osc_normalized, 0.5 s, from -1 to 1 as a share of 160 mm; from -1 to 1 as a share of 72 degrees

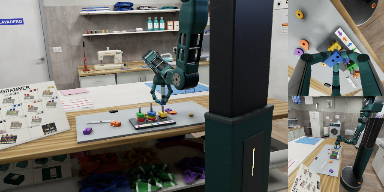R 403 -97 128, 6 0 -100, 6 100 1, 31, tips 0 -24 151, 20 12 151, -21 12 151. Base. Camera -599 735 473, 79 -57 -23, -59 -80 -5

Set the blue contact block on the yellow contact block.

[0.003, 0.000, -0.217, 0.000, 0.000, 0.000, 0.78, 0.000, 0.000, 0.000, 0.000, 0.000, 0.000, 0.000, 0.000, 0.000, 0.000, 0.000, 0.000]
